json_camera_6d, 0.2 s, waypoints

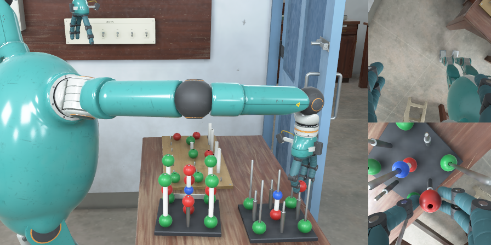R 311 167 1161, 0 94 33, 66 -25 71, 23, tips 0 -21 145, 12 19 147, -12 19 147. L -398 -332 1705, 0 94 34, 61 27 -74, 126, tips 0 75 145, 12 -74 147, -12 -74 147. Base. Camera 657, 1 -94 -34
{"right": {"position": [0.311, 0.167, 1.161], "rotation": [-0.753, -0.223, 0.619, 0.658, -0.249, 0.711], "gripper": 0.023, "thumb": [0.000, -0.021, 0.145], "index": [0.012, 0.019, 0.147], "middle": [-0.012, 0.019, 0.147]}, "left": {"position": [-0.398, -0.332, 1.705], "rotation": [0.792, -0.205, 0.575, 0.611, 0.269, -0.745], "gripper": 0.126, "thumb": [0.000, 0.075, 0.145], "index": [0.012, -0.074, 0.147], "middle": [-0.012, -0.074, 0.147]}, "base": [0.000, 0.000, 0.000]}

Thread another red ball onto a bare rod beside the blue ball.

{"right": {"position": [0.311, 0.179, 1.166], "rotation": [-0.754, -0.222, 0.619, 0.657, -0.251, 0.711], "gripper": 0.009, "thumb": [0.000, -0.012, 0.143], "index": [0.012, 0.012, 0.144], "middle": [-0.012, 0.013, 0.145]}, "left": {"position": [-0.398, -0.332, 1.705], "rotation": [0.792, -0.205, 0.575, 0.611, 0.269, -0.745], "gripper": 0.126, "thumb": [0.000, 0.075, 0.145], "index": [0.012, -0.074, 0.147], "middle": [-0.012, -0.074, 0.147]}, "base": [0.000, 0.000, 0.000]}
